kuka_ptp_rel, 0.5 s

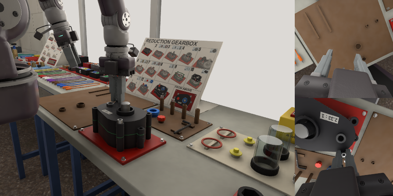R joints -15 12 35 109 -1 24 168, 366 -109 977, 0 -1 -100, -46 89 -1, 12. L joints 9 -5 35 119 35 22 -77, 375 192 1047, 24 -17 -95, -59 -80 -1, 57. Torso joints 773. Base. Camera 13 -607 1168, 66 69 -30, 73 -69 3

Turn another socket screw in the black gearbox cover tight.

R: PTP_REL {A1 0.27, A2 -0.04, A3 -0.02, A4 0.15, A5 0.76, A6 -0.29, A7 -24.15}
R: GRIP(27.0)
